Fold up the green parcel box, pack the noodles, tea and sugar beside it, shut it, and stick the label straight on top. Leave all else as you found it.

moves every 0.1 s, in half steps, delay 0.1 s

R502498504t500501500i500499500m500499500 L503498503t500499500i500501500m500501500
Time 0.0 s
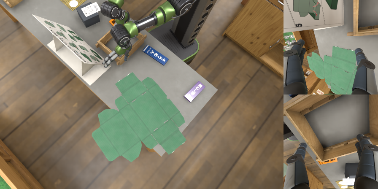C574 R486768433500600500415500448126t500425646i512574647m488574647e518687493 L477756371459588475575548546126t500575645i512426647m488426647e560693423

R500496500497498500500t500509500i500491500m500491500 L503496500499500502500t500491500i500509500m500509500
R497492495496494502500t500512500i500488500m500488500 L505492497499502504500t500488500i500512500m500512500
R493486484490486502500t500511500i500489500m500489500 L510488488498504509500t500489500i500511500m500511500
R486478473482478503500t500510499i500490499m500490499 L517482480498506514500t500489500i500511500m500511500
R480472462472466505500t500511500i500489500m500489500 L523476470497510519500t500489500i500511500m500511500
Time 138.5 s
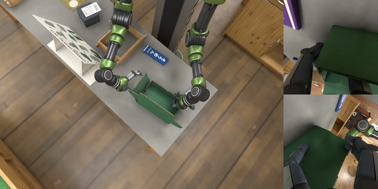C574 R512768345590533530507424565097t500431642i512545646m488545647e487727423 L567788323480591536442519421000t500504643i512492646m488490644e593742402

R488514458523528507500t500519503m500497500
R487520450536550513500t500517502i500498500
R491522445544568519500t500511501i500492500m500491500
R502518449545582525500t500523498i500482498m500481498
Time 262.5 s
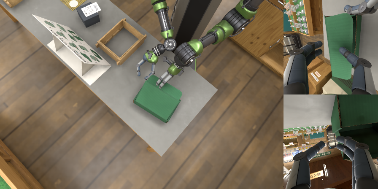C574 R513765354463544418589491455030t500476645i512523646m488523646e534695464 L541742333450574456556567549043t500531645i512470647m488470646e628697399

R448502474524492468500
R453504465520492470500
R453504460519490472500
R455506457519488472500
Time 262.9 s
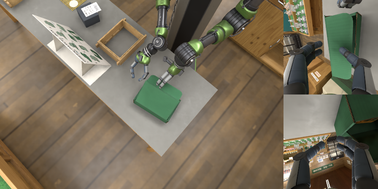C574 R506766350476559423589481457030t500476645i512523646m488523646e546695463 L541742332450574456556567549043t500531645i512470647m488470646e628697399

R457506455518488473500
R459506452518488473500
R459506449517486470500
R457506445517486467500
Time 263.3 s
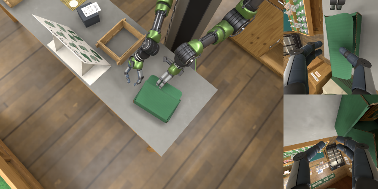C574 R500768343488568428588473460030t500476645i512523646m488523646e550698455 L541742332450574456556567549043t500531645i512470647m488470646e628697399

R457506442517484465500
R458508438518482463500
R455512417522478450500
R453516394525472437500
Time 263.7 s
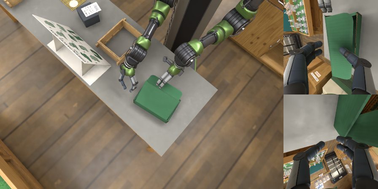C574 R493770333511576435584458465030t500476645i512523646m488523646e545701435 L541742332450574456556567549043t500531645i512470647m488470646e629697399

R468522386525470427500
R490528392524472426500
R523534409520476433500
R552540426514484446500
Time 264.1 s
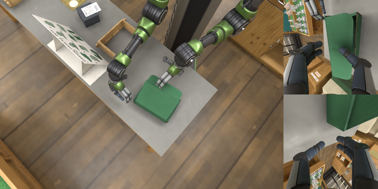C574 R490775317544573447570436469030t500476645i512523646m488523646e529699412 L541742332450574456556567549043t500531645i512470647m488470646e629697399

R576538444508490462500
R590534456
R588524465
R577516474501500496500
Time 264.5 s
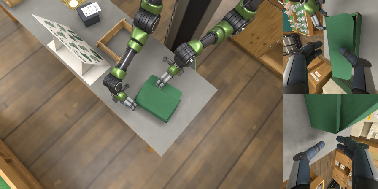C574 R503781307561564454557424469030t500476645i512523646m488523646e519691393 L541742333450574456556567549043t500531645i512470647m488470646e629697399

R560510485 L502502501
R543506492 L500508500
R528504498 L498516499
R516500500 L497526497
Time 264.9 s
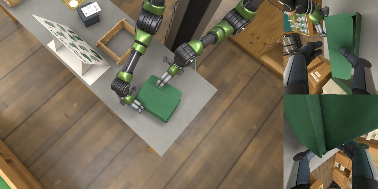C574 R511782305562564454556423469030t500476645i512523646m488523646e521691392 L541743332450574456556567549043t500531645i512470647m488470646e629697399

L495530496
L497530495t500501501
L498524496
hold
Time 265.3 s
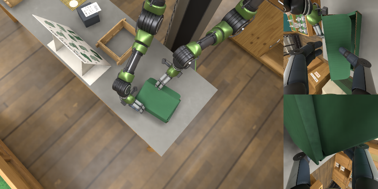C574 R512783305562564454556423469030t500476645i512523646m488523646e522692393 L540748332450574456556567549043t500530645i512470647m488470646e628697399

L501508498
Lt500501500
Lt500502500
hold
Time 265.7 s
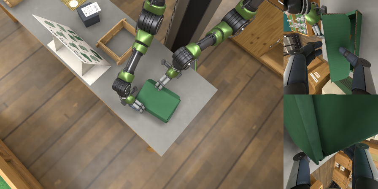C574 R512783305562564454556423469030t500476645i512523646m488523646e522692393 L540749331450575456556567549044t500532645i512470647m488470646e628697399

hold
hold
hold
R503496503
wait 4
L498502499503500497500
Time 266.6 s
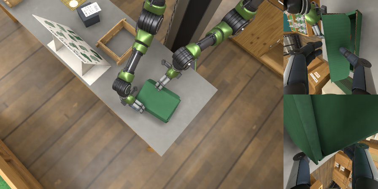C574 R512782305562564454556423469030t500476645i512523646m488523646e522692393 L540749331450575456556567549044t500532645i512470647m488470646e628697399

L498504496505500494500t500500501
L495510493506500492500
L495516493506500492500
L497518495503500497500
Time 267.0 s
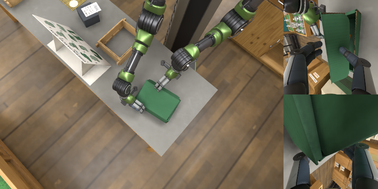C574 R512782305562564454556423469030t500476645i512523646m488523646e522692393 L540750331452577458558564551044t500531646i512470647m488470646e626696397

L498516496499500502500t500500499
L501512498
hold
hold
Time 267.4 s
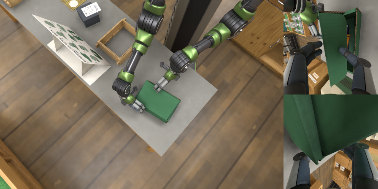C574 R512782305562564454556423469030t500476645i512523646m488523646e522692393 L539752330453577458558563551043t500531645i512470647m488470646e625695396

hold
hold
L501500498495500506500
L503500500491500511500
L506504500483500520500t500501501
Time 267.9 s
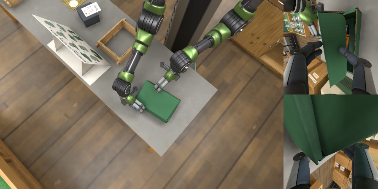C574 R512782305562564454556423469030t500476645i512523646m488523646e522692393 L539752330452577457558564551044t500531645i512470647m488470646e625696396

L507508501479500524500
L509516505478500526500
L511526509481500523500
L511534512484500518500
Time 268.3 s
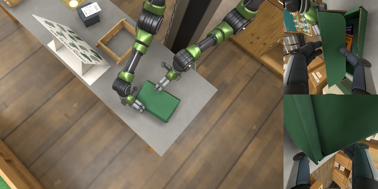C574 R512782305562564454556423469030t500476645i512523646m488523646e522692393 L540753330445567451550574545045t500532646i512470647m488470646e631698401

L512540513488500514500t500499500
L511542515
L510540513497500503500
L508536512505500494500
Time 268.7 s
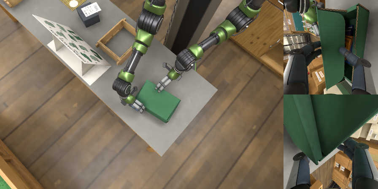C574 R512782305562564454556423469030t500476645i512523646m488523646e522692393 L541759331439559446544581539045t500531646i512469647m488470646e636700405

L507530511512500486500
L507520511517500480500i500502499
L508512515518500479500
L512504520516500482500i500503499
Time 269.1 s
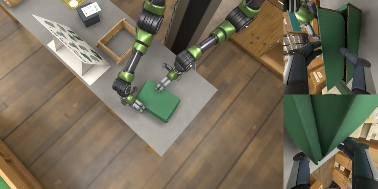C574 R512782305562564454556423469030t500476645i512523646m488523646e522692393 L542764333443565450549576544046t500532646i512468647m488470646e634699403

L515504526t500498499i500504499
L516508527
L516516524t500500499i500505500
L513528516t500501500i500505500
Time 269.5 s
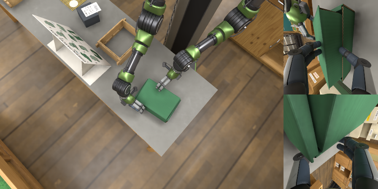C574 R512782305562564454556423469030t500476645i512523646m488523646e522692393 L544765336448571453553570548045t500530645i512468646m488469647e633699403

L509540511m500502500
L506546505i500506500
L503546503
L503538503
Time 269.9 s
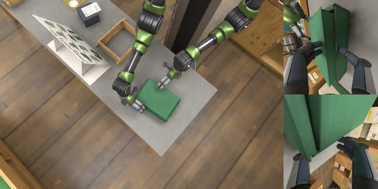C574 R512782305562564454556423469030t500476645i512523646m488523646e522692393 L545771338448572454553570548044t500531645i512470647m488470647e634699404

L502532501i500504499
L502522501i500503499
L502516501i500502499m500499500
hold
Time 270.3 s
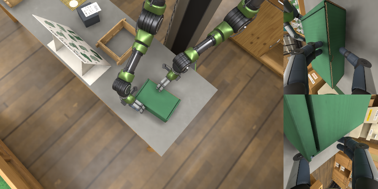C574 R512782305562564454556423469030t500476645i512523646m488523646e522692393 L545776338448572454553570548043t500531645i512472646m488471647e633699403

Li500501500
hold
Li500501500
hold
Li500501500
hold
Li500501500
L503498500m500501500
R497494497 L503492503i500500501
R490488494 L506482505
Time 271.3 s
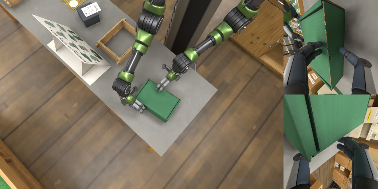C574 R512782305562564454556423469030t500476645i512523646m488523646e522692393 L545777338448572454553570548044t500531645i512471646m488470647e633699403

R477470493 L515464516
R466452497 L528446526i500499500
R458434506 L541438538
R457426513 L547438543
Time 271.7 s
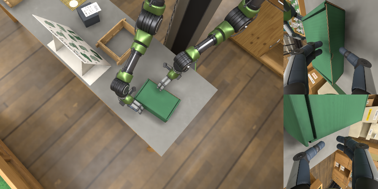C574 R508778304562564454556423469030t500476645i512523646m488523646e521692393 L547771340448572454554570548044t500531645i512470647m488470647e638700406

R466436515 L541452538
R478456513 L530468526
R488476508 L517482514
hold
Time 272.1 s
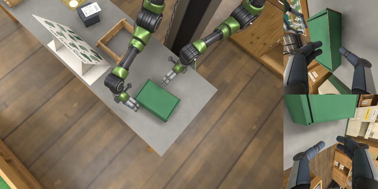C574 R503769306561564454556423469030t500476645i512523646m488523646e521693396 L553765345448572454553570548044t500531645i512470647m488470647e643701411

hold
hold
hold
hold
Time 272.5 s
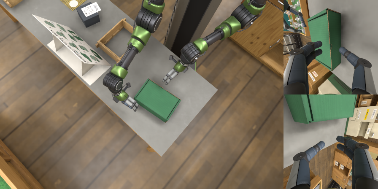C574 R502768306562564454556423469030t500476645i512523646m488523646e521693396 L554764346448572454553570548044t500531645i512470647m488470647e644701411

hold
hold
L503500500
hold
hold
L503498503
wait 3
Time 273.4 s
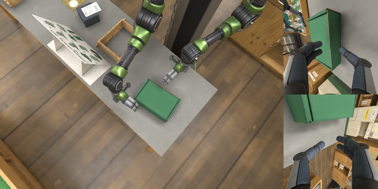C574 R502768306562564454556423469030t500476645i512523646m488523646e521693396 L554764346448572454553570548044t500531645i512470647m488470647e645701411

R504488517t500503500i500497500m500497500
R507476535t500504499i500497499m500497499
R509460560t500502500i500497500m500498500
R512448578t500505498i500496499m500496499
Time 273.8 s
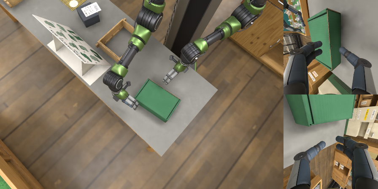C574 R502766310561564454556424469025t500479645i512520646m488520646e523695401 L554764346448572454553570548044t500531645i512470647m488470647e645701411

R513448577t500500501i500500501m500500501
R512456563t500506499i500496499m500496499
R507472541t500498502i500501501m500501501
Rt500498500
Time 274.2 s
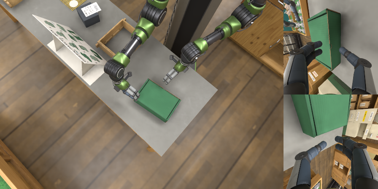C574 R504759319561564454556424469019t500482645i512518646m488518646e528698409 L554764346448572454553570548044t500531645i512470647m488470647e645701411

R503494508t500497501
Ri500501500m500501500
hold
hold
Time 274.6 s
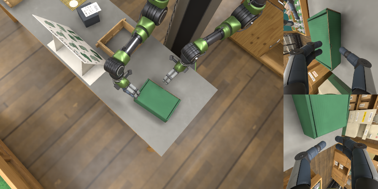C574 R504758321562564454556423469024t500479646i512520647m488520647e529699411 L554764346448572454553570548044t500531645i512470647m488470647e645701411

B500500499
B499501493
B498503481
B497504466
B497506453
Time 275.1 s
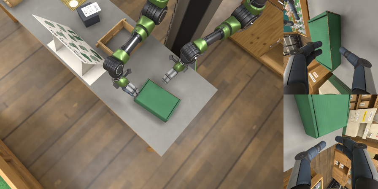C574 R500758325560564452555423467024t500479646i512520647m488520647e528699416 L551764348446572456555570546044t500531645i512470647m488470647e644701410

B496508442
B495509434
B494509427
B494510423
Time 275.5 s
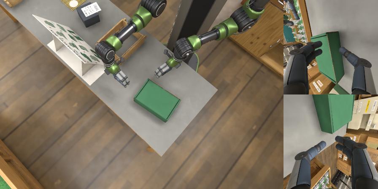C574 R487758341552564444550423459024t500479646i512520647m488520647e528699426 L541764357440572464561570537044t500531645i512470647m488470647e642701405

B493511422
B494510425
B494509430
B495508437
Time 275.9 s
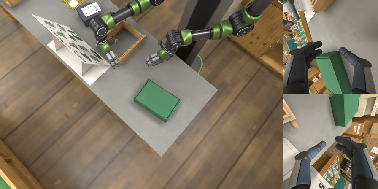C574 R471758374537564432538423448024t500479646i512520647m488520647e532699448 L527764376433572480569570521044t500531645i512470647m488470647e636701397

B496507447
B497506459
B498504473
B499502487
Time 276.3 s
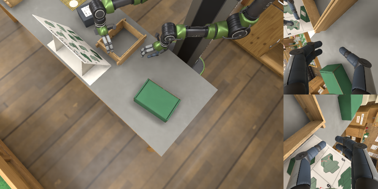C574 R466758393527564428531423444024t500479646i512520647m488520647e535699456 L521764387431572489571570512044t500531645i512470647m488470647e633701394

B500501489
B501504476
B502507458
B503509447
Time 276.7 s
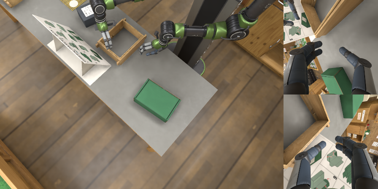C574 R463758402523564426527423442024t500479646i512520647m488520647e538699461 L518764393431572493571570507044t500531645i512470647m488470647e630701391

B502509446
B502508454
B501505471
hold
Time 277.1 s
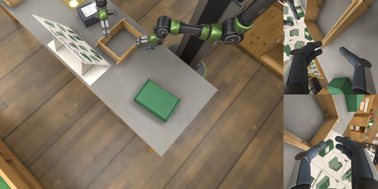C574 R461758420512564424518423438024t500479646i512520647m488520647e542699468 L514764403430572503572570497044t500531645i512470647m488470647e624701386

hold
hold
hold
hold
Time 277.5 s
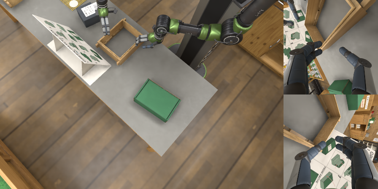C574 R461758421511564424518423438024t500479646i512520647m488520647e542699468 L514764404430572504572570496044t500531645i512470647m488470647e624701386

hold
R503498518499510502500
R501500543496524505500
R497502584492546506500
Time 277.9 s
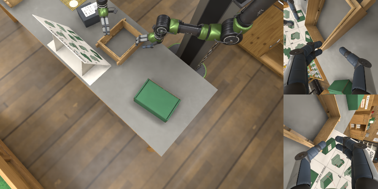C574 R461758422511564424518423438024t500479646i512520647m488520647e542699468 L514764404430572504572570496044t500531645i512470647m488470647e624701386

R494504621487566510500
R492504651481580513500
R491504668477590512500
R491506674471594512500
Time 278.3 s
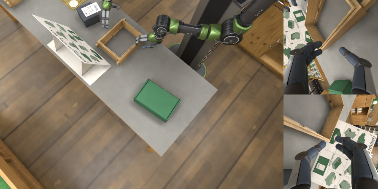C574 R458759440480558421500419441024t500479646i512520647m488520647e557701473 L514764404430572504572570496044t500531645i512470647m488470647e624701386

R490506675468596512500
R488508674465594510500
R488508668462588510500
R490506647465576507500
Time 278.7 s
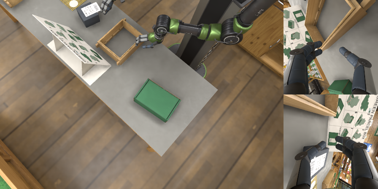C574 R456759464444545430482411458024t500479646i512520647m488520647e565701472 L514764404430572504572570496044t500531645i512470647m488470647e624701386

R493504620471562507500
R498502577480540504500
hold
hold
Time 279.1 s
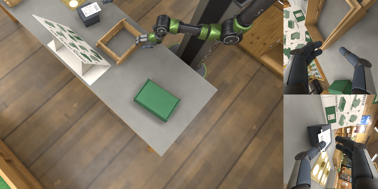C574 R453760484421532448474405481024t500479646i512520647m488520647e566701471 L514764404430572504572570496044t500531645i512470647m488470647e624701386

R502498504
R502498501500502500500
hold
hold
hold
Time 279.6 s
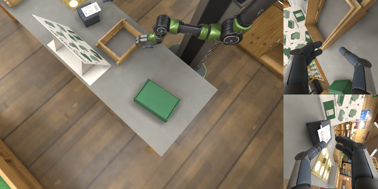C574 R453760487419531451473405484024t500479646i512520647m488520647e566701471 L514764404430572504572570496044t500531645i512470647m488470647e624701386

R503508500498500506500t500501500i500499500m500499500
R499522502492500512500
R495544503486500522500
R488562505481500531500
R479568503480502536500t500504498i500497499m500497499
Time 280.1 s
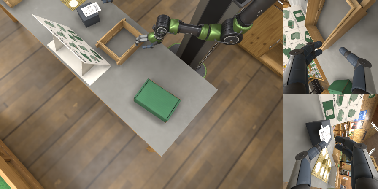C574 R452764487417523449480403488022t500480646i512519647m488519647e563701473 L514764404430572504572570496044t500531645i512470647m488470647e624701386

R473564498481502531500t500502500i500498500m500498500
R467546490487502521500t500503499
R462528483t500501501i500498501m500498501
R466514479499502504500t500504500i500496500m500496500
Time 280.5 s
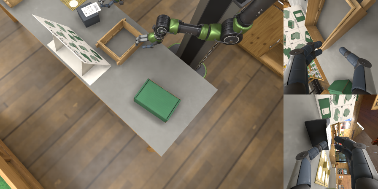C574 R448773486415505448495400498018t500482645i512517646m488517646e554701478 L514764404430572504572570496044t500531645i512470647m488470647e624701386

R470504480i500495500m500495500
R482502484t500504500i500495500m500494500
R488498492500500500500t500504500i500495500m500495500
Rt500504500i500495500m500495500
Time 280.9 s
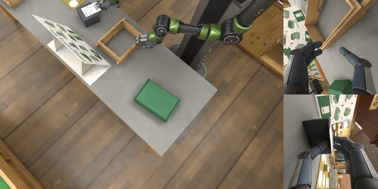C574 R443774483414503449497400498008t500487645i512512647m488512647e549700480 L514764404430572504572570496044t500531645i512470647m488470647e624701386

Rt500504500i500495500m500495500
Rt500504500i500495500m500495500
Rt500504501i500495500m500495500
Rt500501500i500499499m500498499
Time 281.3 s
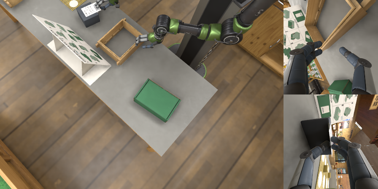C574 R442774483414503449497400498000t500491645i512508647m488508647e548700481 L514764404430572504572570496044t500531645i512470647m488470647e624701386

Rt500502498i500497498m500496498
Rt500505497i500494497m500494497
Rt500506496m500494497
Rt500506497
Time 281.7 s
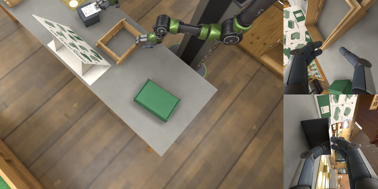C574 R442774483414503449497400498000t500492645i512507647m488507647e548700481 L514764404430572504572570496044t500531645i512470647m488470647e624701386

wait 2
R504494498501500498500m500494498 L504492498503496500500t500496500i500506500m500505500
R504488498504500495500 L505484494503492500500
R503478497506500490500 L508472488507484498500t500496500i500506500m500505500
R500468497509500487500 L510460482510478498500t500496500m500503500
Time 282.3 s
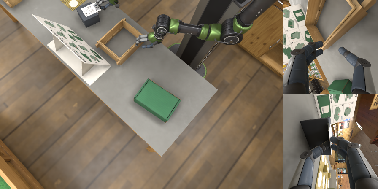C574 R442774483414505449496400497000t500492644i512506646m488506647e550700480 L514763404431572503572570498037t500528645i512474647m488474647e625701386

R497456495510500482500 L512452476513474498500t500496499i500504499m500504499
R494446492511500481500 L516448472514470496500t500498500i500501500m500501500
R489434491511500481500t500505498i500495498 L517446467515468497500t500496499i500505499m500504499
R483426489511500483500 L517446465515466497500t500490497i500509497m500508498
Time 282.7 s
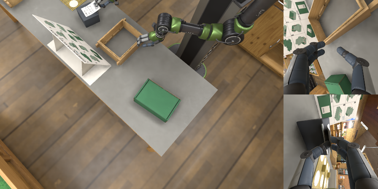C574 R441769483415514449488401493000t500492644i512506646m488506647e554701477 L515757401431573499572568511030t500525645i512478647m488477646e626701386

R480414483510500485500 L516448463514466499500t500500501i500499500m500499500
R482410472509498487500 L515450460513466498500m500497501
R496412449509496487500 L517452459513466498500
R514418425508494488500 L518454457514464499500
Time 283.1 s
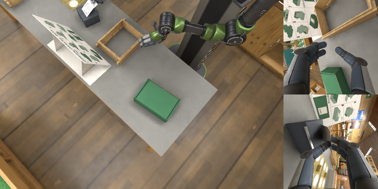C574 R439758480417525450479403487000t500492644i512506646m488506647e558701475 L517749395433574492570566529025t500522645i512480646m488479646e628701385

R537432395508490488500 L519456453514464499500
R553444369508488491500 L521454447514460502500
R569460351508486491500 L523452436516454500500
R575470344505486494500 L526446423519446503500
